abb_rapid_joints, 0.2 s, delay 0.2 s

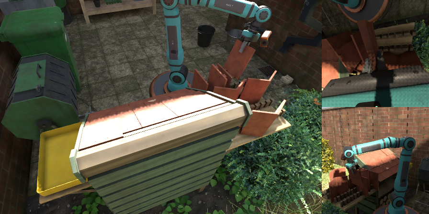R joints -104 -14 113 -14 92 52, 17 414 971, 28 -12 -95, -75 59 -30, 11. Base. Camera 1204 502 1630, -57 -34 -75, -51 86 0
MoveAbsJ [-103.6,-13.6,112.9,-14.1,91.6,51.7], vmax, fine, tool0;
g_MoveTo 10.9;
Set_base [0.0,0.0,0.0];

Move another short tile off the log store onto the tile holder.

MoveAbsJ [-100.3,-8.2,115.6,-13.3,86.4,51.7], vmax, fine, tool0;
g_MoveTo 0.0;
Set_base [0.0,-0.1,0.0];
